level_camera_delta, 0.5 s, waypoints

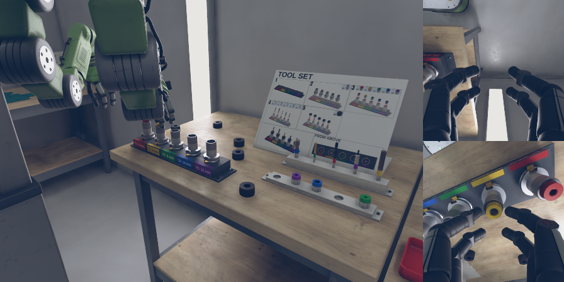R -181 306 955, 12 99 7, -48 0 88, 32, tips 19 -24 147, 18 25 147, -18 21 146, -18 -20 146. L -439 266 1089, 9 99 10, -75 0 67, 42, tips 18 29 146, 18 -29 146, -18 -29 147, -18 29 147. Base. Camera 425, -1 38 93, 100 4 0

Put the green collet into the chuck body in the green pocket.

R505486496500498500499t500501500i500499500m500502501r500498501 L500500500500500500501t500500500i500500500m500500500r500500500 B500500500
